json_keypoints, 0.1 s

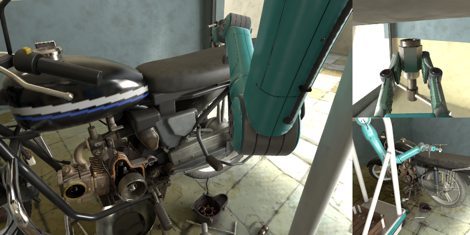R 821 -535 885, 75 -60 -27, 61 79 -6, 29. Camera 257 211 1039, 65 -57 -49, -68 -73 -5
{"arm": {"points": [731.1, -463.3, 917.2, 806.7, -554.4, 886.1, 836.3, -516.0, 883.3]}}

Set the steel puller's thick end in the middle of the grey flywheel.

{"arm": {"points": [698.9, -452.1, 942.7, 784.4, -529.1, 907.2, 795.3, -512.5, 903.2]}}
